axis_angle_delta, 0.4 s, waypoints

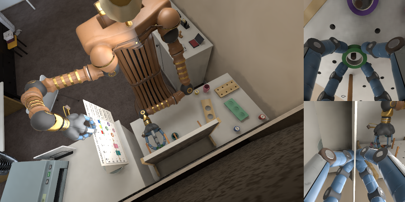R 440 -496 1351, 1 21 -98, 75 65 15, 3, tips 0 -11 178, 12 0 178, 1 12 178, -11 -1 178. L 644 -228 994, 100 -6 4, 4 -9 -100, 44, tips 0 31 178, 31 0 179, 1 -32 178, -32 0 179. Base. Camera 854 -187 2141, -43 7 -90, 48 86 -17

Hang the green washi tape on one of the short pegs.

right position: 0.0 0.0 0.1; gripper: 0.0; thumb: 0.0 1.5 -1.0; index: -1.8 -1.0 -1.1; middle: -0.9 -1.9 -1.2; ring: 2.1 0.5 -1.4
left position: 2.1 -0.1 -0.6; rotation: 0.13 0.98 -0.16 0.5; gripper: 3.0; thumb: 0.0 -0.8 -0.3; index: -1.2 0.0 -0.5; middle: 0.0 1.1 -0.5; ring: 1.1 0.0 -0.5
base: 0.0 0.0 0.0
